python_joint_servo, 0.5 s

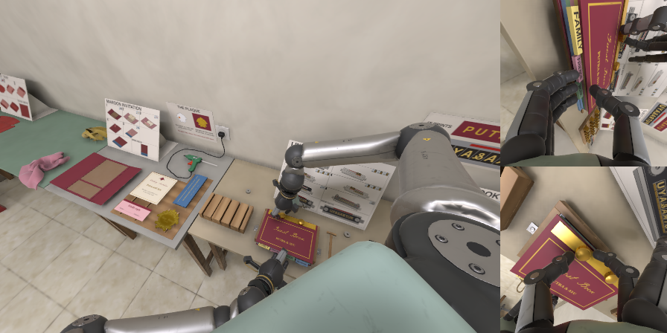R joints 75 64 -102 117 -70 -17 -133, 395 -321 83, 0 0 -100, 5 -100 0, 28, tips 0 -24 145, 23 102 129, 0 22 146, -23 102 129. L joints 34 12 -112 108 28 -48 -147, 258 -231 67, 37 -72 -58, 26 -52 81, 16, tips 0 18 144, 23 -16 147, 0 -16 147, -23 -16 146. Torso joints 828. Base. Head -26 46. Camera 125 -37 756, 62 -30 -72, -44 -90 0
right.servo_j([1.311, 1.124, -1.774, 2.043, -1.225, -0.298, -2.317])
right.gripper.move(0.028)
right.move_thumb(0.000, -0.024, 0.145)
right.move_index(0.023, 0.102, 0.129)
right.move_middle(0.000, 0.022, 0.146)
right.move_ring(-0.023, 0.102, 0.129)
left.servo_j([0.597, 0.204, -1.963, 1.882, 0.480, -0.843, -2.565])
left.gripper.move(0.016)
left.move_thumb(0.000, 0.018, 0.144)
left.move_index(0.023, -0.016, 0.147)
left.move_middle(0.000, -0.016, 0.147)
left.move_ring(-0.023, -0.016, 0.146)
torso.move(0.828)
base.move(0.000, 0.000, 0.000)
head.move(-0.453, 0.807)

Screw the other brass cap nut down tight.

right.servo_j([1.308, 1.125, -1.771, 2.047, -1.225, -0.305, -2.289])
right.gripper.move(0.019)
right.move_thumb(0.000, -0.018, 0.144)
right.move_index(0.023, 0.101, 0.130)
right.move_middle(0.000, 0.015, 0.145)
right.move_ring(-0.023, 0.101, 0.130)
left.servo_j([0.598, 0.203, -1.962, 1.879, 0.477, -0.839, -2.564])
left.gripper.move(0.017)
left.move_thumb(0.000, 0.019, 0.144)
left.move_index(0.023, -0.010, 0.145)
left.move_middle(0.000, -0.017, 0.146)
head.move(-0.452, 0.808)
